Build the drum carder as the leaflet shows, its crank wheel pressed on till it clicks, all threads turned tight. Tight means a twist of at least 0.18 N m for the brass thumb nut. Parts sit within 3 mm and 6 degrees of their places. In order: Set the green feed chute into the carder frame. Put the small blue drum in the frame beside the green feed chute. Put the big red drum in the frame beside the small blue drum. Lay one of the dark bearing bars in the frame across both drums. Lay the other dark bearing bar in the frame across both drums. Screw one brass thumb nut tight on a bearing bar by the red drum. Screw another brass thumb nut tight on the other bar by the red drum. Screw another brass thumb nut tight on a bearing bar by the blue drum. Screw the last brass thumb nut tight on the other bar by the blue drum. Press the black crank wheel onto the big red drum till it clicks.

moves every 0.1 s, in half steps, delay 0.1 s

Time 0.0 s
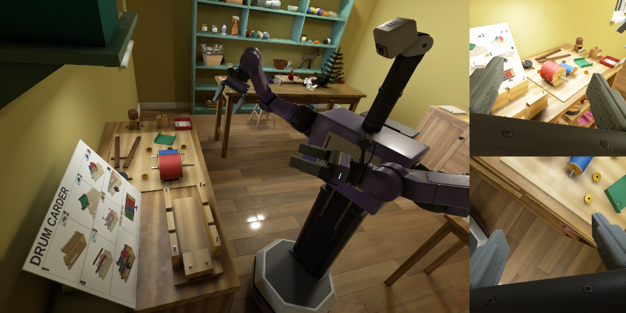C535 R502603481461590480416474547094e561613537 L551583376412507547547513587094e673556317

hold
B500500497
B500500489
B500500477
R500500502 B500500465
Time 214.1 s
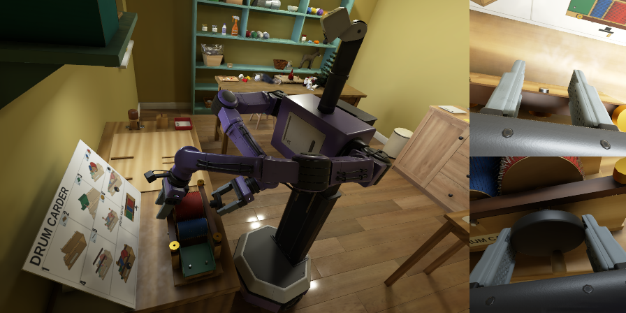C535 R502657391417548472468499595074e501593465 L457653376460590487468500595050e559586361

hold
R498500498 L502498502
R494500498 L506498502
R490498496 L508498502
R488498496 L510500504
R486498494 L512502506
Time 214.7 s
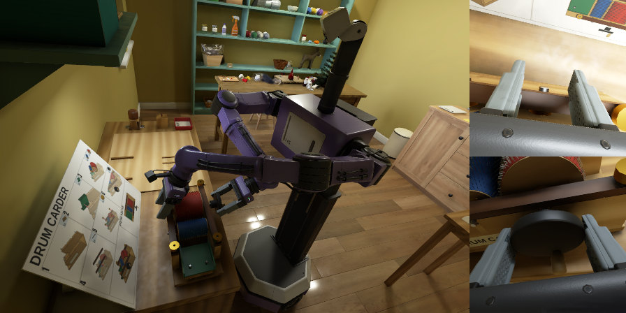C535 R502657391417549472468499595074e501593466 L458653376459590486468500595050e559586361

R482498494 L516504506
R480498492 L518504508
R476498492 L520504510
R474500490 L524504510
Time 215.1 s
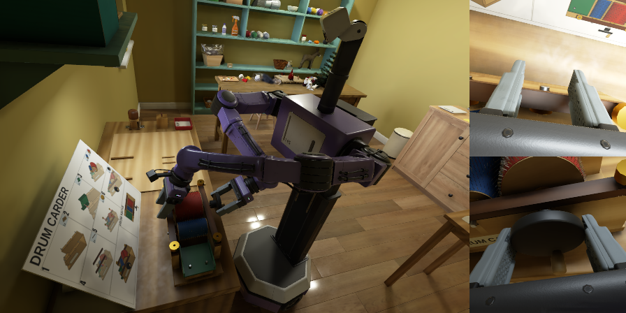C535 R502657391418549472468499595074e501593466 L458653376458589486468500595050e560585360

R472500490498500502500 L526504512
R502500500500500500500 L502500500500500500500
R502500500
hold
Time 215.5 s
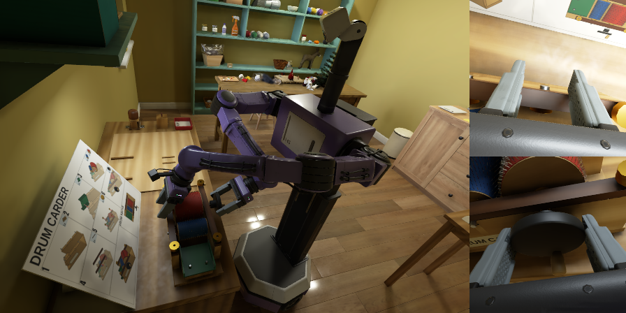C535 R502657391418550472467499594074e501593466 L458652376456589485468500595050e560585359

R502500500498500502500
hold
L502500500
hold
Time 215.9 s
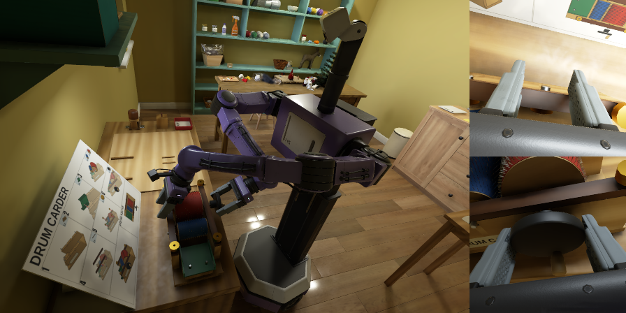C535 R502657391417549472467500595074e501593466 L458652376456589485468500595050e560585360

R506500502 L496500498
R510500504 L488500494
R512500504 L486500494
R510500504
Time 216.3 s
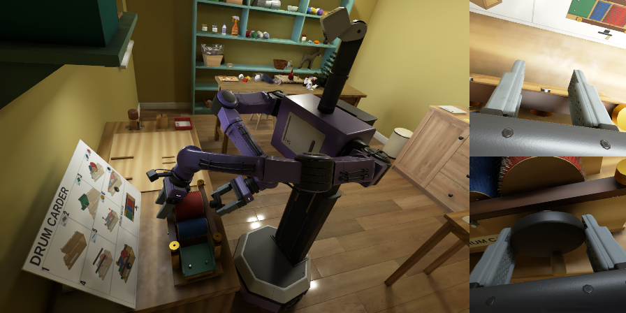C535 R502657391417549472467500595074e501593466 L457653376457589485468500595050e560585360

hold
hold
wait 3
L504494502
hold
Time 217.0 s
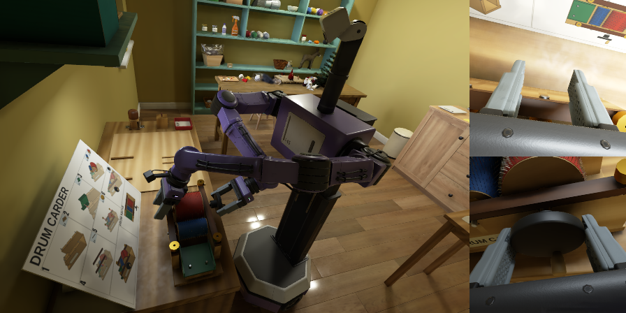C535 R502657391417548472467500595074e501593466 L456653375457589485468500595050e559586361

hold
hold
R502498502500500500500
hold
hold
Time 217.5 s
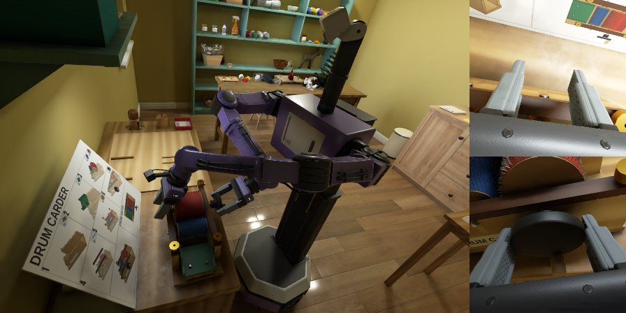C535 R502657391417548472467500595074e501593466 L456652375457589485468500595050e559586361

hold
hold
R500498500
hold
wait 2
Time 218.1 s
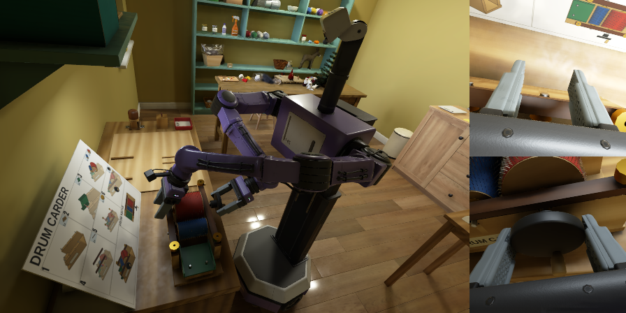C535 R502657391417548472467500595074e501593466 L456652375457589485468500595050e559586361

R500500500500500500520
hold
hold
R500500502
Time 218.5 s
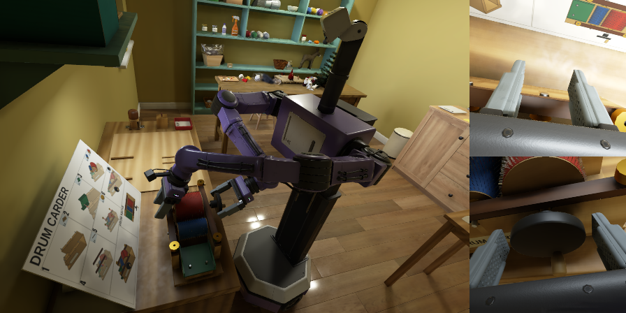C535 R502657391417548472467500595094e501593466 L456652375457589485468500595050e559586361

R508498504 L502496500
R526492512 L508482504
R546480518 L516464508
R558460519 L528442512
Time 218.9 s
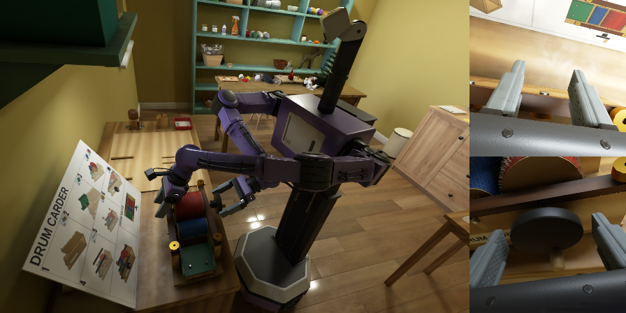C535 R504656392417549471467500595094e501592465 L457651376457589485468500595050e559585361

R556438517 L536422512500500500514
R542414514 L540408514
R528398512 L538402514500500500521
R518390508 L532404514
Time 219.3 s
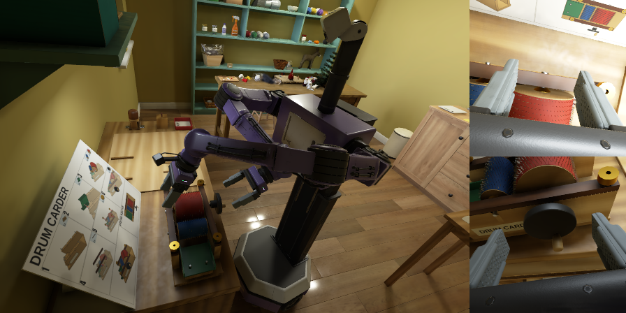C535 R513645395417548471467500594094e504585464 L463637378456589485468500595078e564577358

R514396506 L526412510500500498508
R512416504 L518432508
R510440504 L512452504
R504468502 L506476502
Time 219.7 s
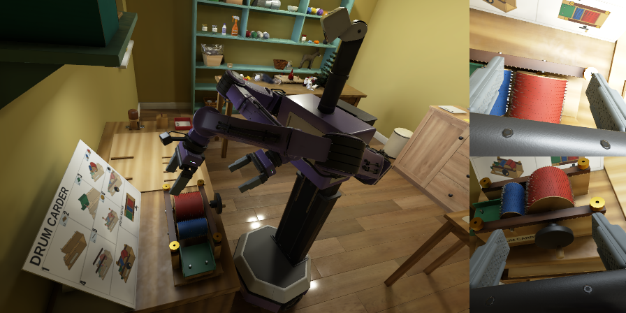C535 R516627396417549471467500594094e505574467 L468622379457589485468500595093e569568357

hold
hold
hold
hold
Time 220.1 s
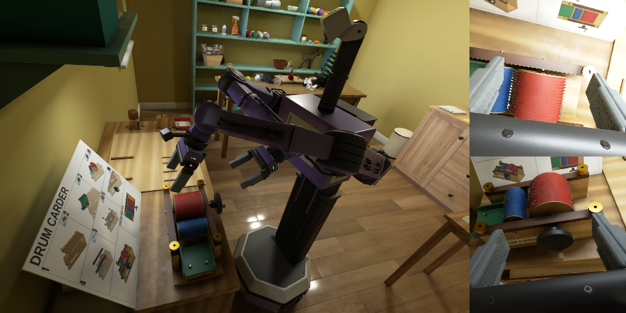C535 R516625396417549472467500595094e506572468 L468620379457589485468500595093e570567357

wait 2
L500502498
hold
L500502498
hold
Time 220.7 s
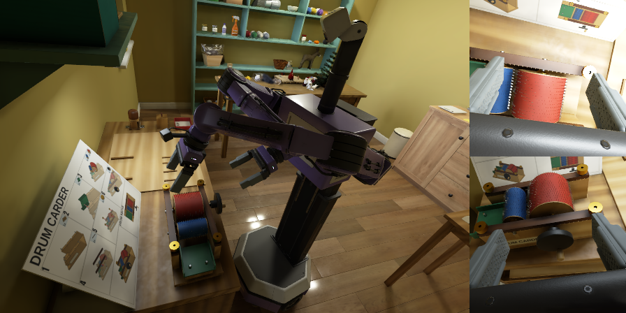C535 R516625396417549472467500595094e506572468 L468620379457589485468500595093e570567357

hold
hold
hold
hold
